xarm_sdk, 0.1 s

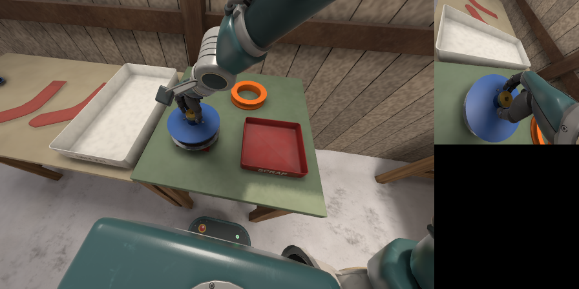R 408 153 962, 0 1 -100, 59 81 1, 45, tips 15 17 124, 23 77 125, 6 77 125, -10 40 66, -22 39 60. Base. Camera 120 13 1289, 51 11 -85, 20 -98 0
arm.set_servo_cartesian([407.8, 153.3, 961.7, 179.6, 0.0, 143.6])
arm.set_gripper_position(400)
arm.move_thumb(15.0, 16.9, 124.2)
arm.move_index(23.4, 76.7, 125.4)
arm.move_middle(6.5, 77.3, 125.4)
arm.move_ring(-10.2, 40.0, 66.0)
arm.move_little(-21.6, 39.3, 59.8)
base.move(0.0, 0.0, 0.0)

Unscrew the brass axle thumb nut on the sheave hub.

arm.set_servo_cartesian([407.5, 154.6, 962.7, 179.6, 0.0, 134.8])
arm.set_gripper_position(398)
arm.move_thumb(15.4, 17.1, 124.2)
arm.move_index(24.1, 77.0, 125.4)
arm.move_middle(6.5, 77.9, 125.3)
arm.move_ring(-10.2, 39.9, 66.0)
arm.move_little(-21.3, 39.3, 59.9)
base.move(-0.1, 0.0, 0.0)
